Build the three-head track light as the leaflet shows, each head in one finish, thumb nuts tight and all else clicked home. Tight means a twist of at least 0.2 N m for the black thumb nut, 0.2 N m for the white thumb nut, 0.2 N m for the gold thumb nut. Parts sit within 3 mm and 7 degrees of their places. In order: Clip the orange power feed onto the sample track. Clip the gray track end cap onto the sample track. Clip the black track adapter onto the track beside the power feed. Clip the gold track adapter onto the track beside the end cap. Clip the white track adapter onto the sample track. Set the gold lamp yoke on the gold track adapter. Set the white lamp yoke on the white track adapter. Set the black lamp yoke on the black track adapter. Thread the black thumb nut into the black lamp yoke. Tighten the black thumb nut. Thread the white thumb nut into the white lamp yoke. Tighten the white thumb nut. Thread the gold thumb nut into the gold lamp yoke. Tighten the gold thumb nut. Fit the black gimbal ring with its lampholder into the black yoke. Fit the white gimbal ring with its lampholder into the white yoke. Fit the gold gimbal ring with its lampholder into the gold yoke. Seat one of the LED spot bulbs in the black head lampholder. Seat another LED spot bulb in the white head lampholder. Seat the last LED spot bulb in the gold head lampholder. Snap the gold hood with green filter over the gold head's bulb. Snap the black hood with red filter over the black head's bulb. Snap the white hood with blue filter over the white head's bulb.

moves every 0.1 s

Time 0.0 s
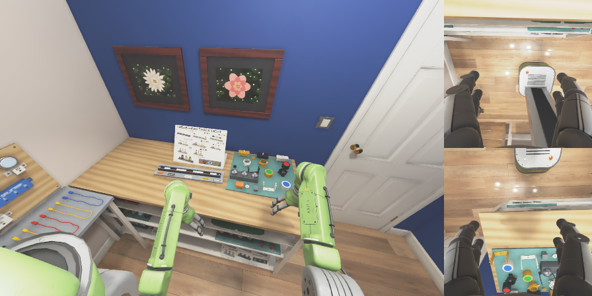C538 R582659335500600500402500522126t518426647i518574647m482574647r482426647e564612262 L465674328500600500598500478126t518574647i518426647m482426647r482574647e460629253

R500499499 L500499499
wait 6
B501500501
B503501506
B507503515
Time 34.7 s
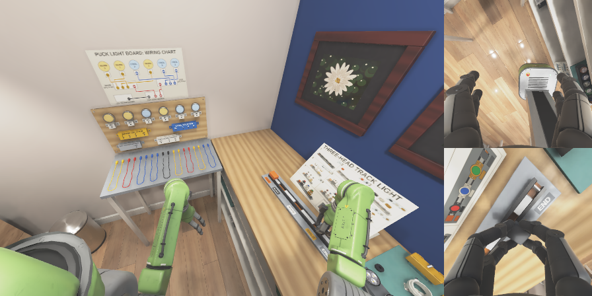C538 R616669324499600500450500413006t519487645i518509645m482514646r482492646e576623261 L465672329499600500597501478126t518574647i518426647m482426647r482574647e459627254

Ri502463474m502459472r503536477 B469469500
Ri502463474m502459472r503536477 B476477500
Ri503463474m502459472r503536477 B485485500
Ri503463474m502459472r503536476 B493493500
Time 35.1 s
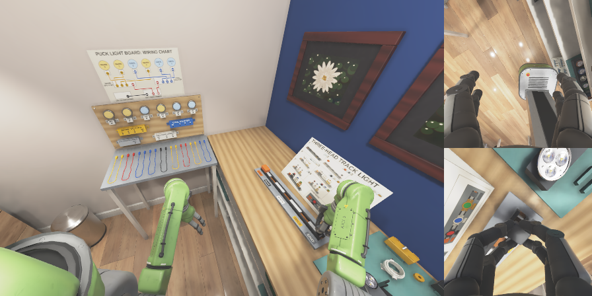C537 R616669324499600500450500413006t519487645i518509645m482514646r482492646e575623262 L465672329499600501597501478126t518574647i518426647m482426647r482574647e459627255

Ri503463474m502459471r503536476
Ri503463474m503459471r503536476
Ri503463474m503459471r503536476
Ri503463475m503459472r503536477
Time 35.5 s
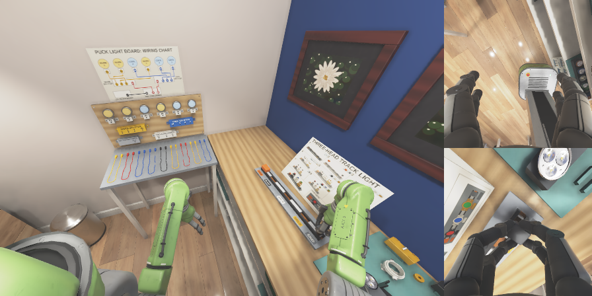C538 R617669323499600500450499413006t519487645i518509645m482514646r482492646e577623259 L466672328500600500597500478126t518574647i518426647m482426647r482574647e460626253

R501499497500500500500i503463475m503459472r503536477
Ri503463474m503459471r503536476
Ri503463474m503459471r503536476
R499499500i503463474m503459471r503535476
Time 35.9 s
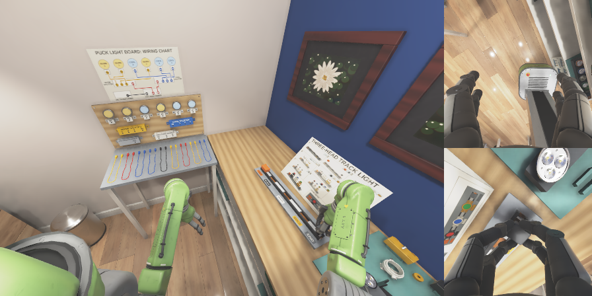C538 R617669323499600500450499413006t519487645i518509645m482514646r482492646e576623260 L465672329500600500597500478126t518574647i518426647m482426647r482574647e460626254

Ri503463474m503459471r503535476
Ri503463475m503459472r503535477
R500501499i503463475m503459472r503535477
R500505499i503463474m503459471r503535476
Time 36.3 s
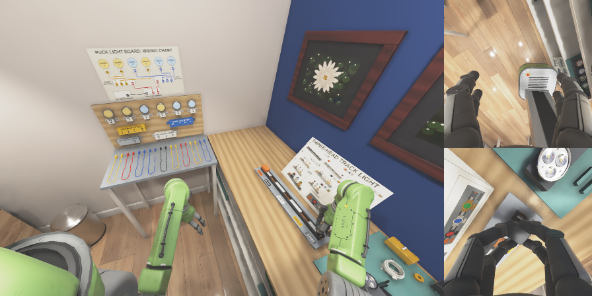C538 R617670323499600500450499413006t519487645i518509645m482514646r482492646e576623260 L466672328500600500597500478126t518574647i518426647m482426647r482574647e460626253

R501507499i503463474m503459471r503535476
R501508500t498529482i503463474m503459471r503535477
R501506500i503463474m503459471r503535477
Ri503463474m503459471r503535477
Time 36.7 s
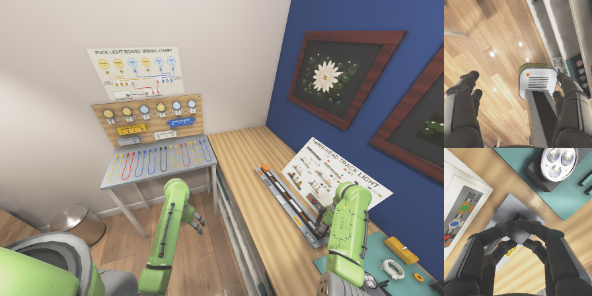C538 R617673323499600499450499413006t519487645i518509645m482514646r482492646e576624260 L465672328500600500597500478126t518574647i518426647m482426647r482574647e460626253

Ri503463474m503459471r503535477
R499499499i503463474m503459471r503535477
Ri503463474m503459471r503535477
Ri503463474m503459471r503535477
Ri503463474m503459471r503535477
R500499499i503463474m503459471r503535477
Ri503463474m503459471r503535477
Ri503463475m503459471r503535477
Ri503463475m503459471r503535477
Ri503463475m503459471r503535477
Ri503463475m503459471r503535477
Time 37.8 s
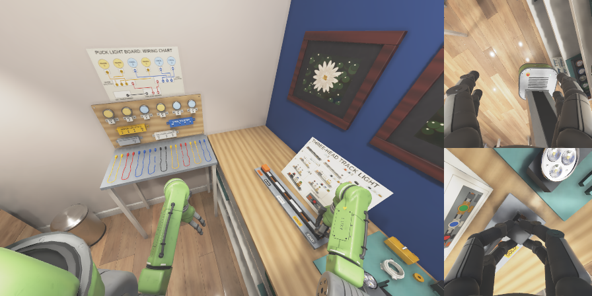C538 R617673323499600500450499413006t519487645i518509645m482514646r482492646e576624260 L465672328500600500597500478126t518574647i518426647m482426647r482574647e460626253

R500500498500496500500i503463475m503459471r503535478
R500501498501492500500i503463475m503459471r503535478
R500503498501494500500i503463475m503459471r503535478
R500505499i503463475m503459471r503535478
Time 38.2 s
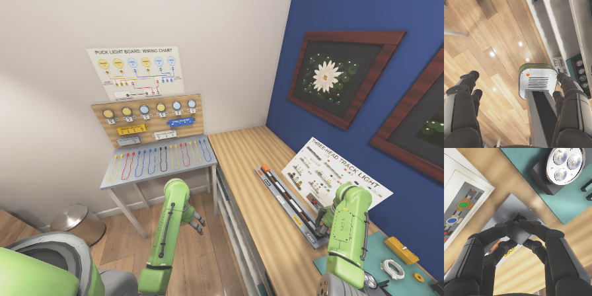C538 R617674323499600500457500410006t519487645i518509645m482514646r482492646e576624259 L465672328500600500597500478126t518574647i518426647m482426647r482574647e460626253

R500507499t497529482i503463475m503459471r504535478
R500507499i503463475m503459471r504535478
R500508499i503463475m503459471r504535478
R499509499t498529482i503463475m503458471r504535478
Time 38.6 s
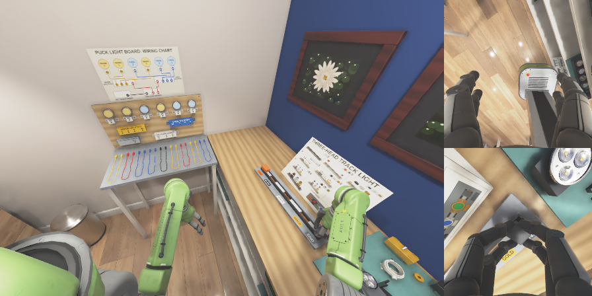C538 R618677323499600500457500410006t519487645i518509645m482515646r482492646e576626259 L465672328500600500597500478126t518574647i518426647m482426647r482574647e460626253

R499511499i503463475m503458471r504535478
R499512499i503463475m503459471r504535478
R499516498i503463475m503458470r504534478
R499519498t500527484i500463473m500460474r500538472
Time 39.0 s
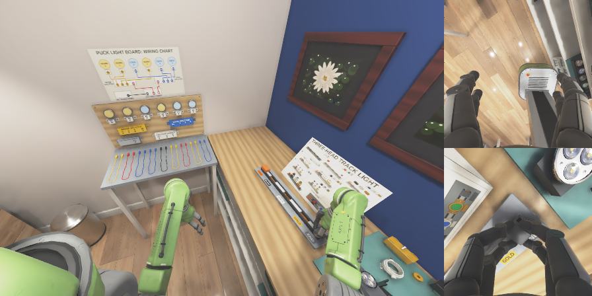C538 R618679324500600501457501410006t519487645i518509645m482515646r482492646e577627261 L466672329500600500597500478126t518574647i518426647m482426647r482574647e461627254

R499520498
R500519498
R500513498
R500506498
